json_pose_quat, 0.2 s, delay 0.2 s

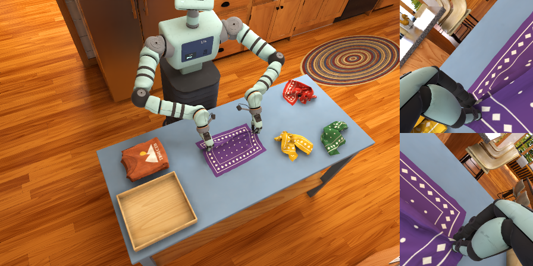R 569 -146 916, 0 0 -100, 100 -2 0, 0, tips 13 30 105, 18 40 105, 3 37 105. L 573 129 917, 0 0 -100, -100 0 0, 0, tips 13 -28 105, 18 -40 105, 7 -41 106. Base. Camera 1184 -519 2098, -50 26 -82, 42 91 3
{"right": {"position": [0.569, -0.146, 0.916], "rotation": [0.001, 0.714, 0.700, 0.002], "gripper": 0.000, "thumb": [0.013, 0.030, 0.105], "index": [0.018, 0.040, 0.105], "middle": [0.003, 0.037, 0.105]}, "left": {"position": [0.573, 0.129, 0.917], "rotation": [0.001, 0.707, -0.708, 0.001], "gripper": 0.000, "thumb": [0.013, -0.028, 0.105], "index": [0.018, -0.040, 0.105], "middle": [0.007, -0.041, 0.106]}, "base": [0.000, 0.000, 0.000]}

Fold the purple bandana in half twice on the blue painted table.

{"right": {"position": [0.570, -0.147, 0.944], "rotation": [0.001, 0.712, 0.702, -0.002], "thumb": [0.015, 0.052, 0.096], "index": [0.015, 0.026, 0.098], "middle": [0.005, 0.031, 0.101]}, "left": {"position": [0.572, 0.130, 0.945], "rotation": [0.001, 0.707, -0.707, 0.000], "thumb": [0.015, -0.054, 0.094], "index": [0.016, -0.027, 0.098], "middle": [0.004, -0.032, 0.101]}}
